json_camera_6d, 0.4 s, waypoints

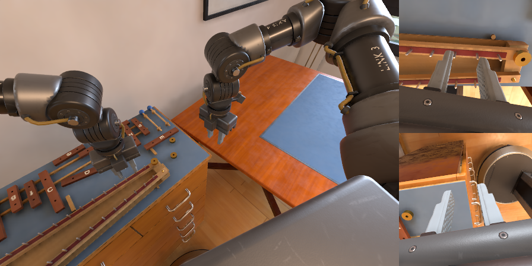R 55 14 602, 0 65 76, 74 51 -44, 33. L -225 118 541, 0 65 76, 86 -39 34, 34. Base. Camera 1522, 0 -65 -76
{"right": {"position": [0.055, 0.014, 0.602], "rotation": [0.673, -0.564, 0.479, 0.740, 0.510, -0.438], "gripper": 0.033}, "left": {"position": [-0.225, 0.118, 0.541], "rotation": [-0.515, -0.653, 0.556, 0.857, -0.389, 0.337], "gripper": 0.034}, "base": [0.000, 0.000, 0.000]}

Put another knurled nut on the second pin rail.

{"right": {"position": [0.055, 0.014, 0.602], "rotation": [0.673, -0.564, 0.479, 0.740, 0.511, -0.438], "gripper": 0.033}, "left": {"position": [-0.106, 0.051, 0.620], "rotation": [-0.858, -0.392, 0.331, 0.513, -0.652, 0.558], "gripper": 0.038}, "base": [0.000, 0.000, 0.000]}
